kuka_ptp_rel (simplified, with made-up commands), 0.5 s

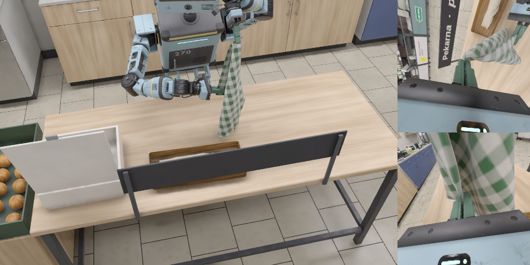R joints 102 23 -62 85 118 -47 -47, 580 63 224, 4 97 -25, 100 -4 0, 3. L joints 158 20 -79 70 83 -97 -41, 602 119 502, 68 -1 -73, -73 2 -69, 2. Torso joints 363. Base. Camera 1953 -321 1386, -69 13 -71, 22 98 -3

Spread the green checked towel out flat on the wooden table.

R: PTP_REL {A1 3.91, A2 2.44, A3 -2.85, A4 2.43, A5 -4.08, A6 -0.78, A7 4.83}
R: GRIP(0.0)
L: GRIP(0.0)
